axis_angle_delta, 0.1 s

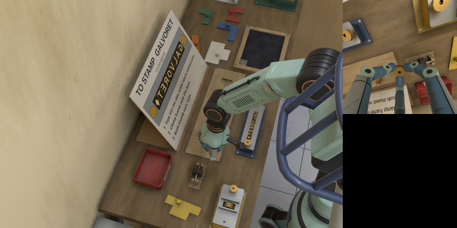R 347 20 89, 1 1 -100, 59 81 2, 19, tips 0 -18 146, 14 8 146, -16 9 146. Base. Camera 62 769 1422, 29 -50 -81, -88 -48 -2

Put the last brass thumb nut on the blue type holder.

position: -1.4 -6.9 0.0; rotation: -0.05 0.02 1.00 20.3; gripper: 0.5; thumb: 0.0 1.4 -0.7; index: -1.7 -1.1 -1.0; middle: 1.7 -0.9 -0.9
base: 0.0 0.0 0.0
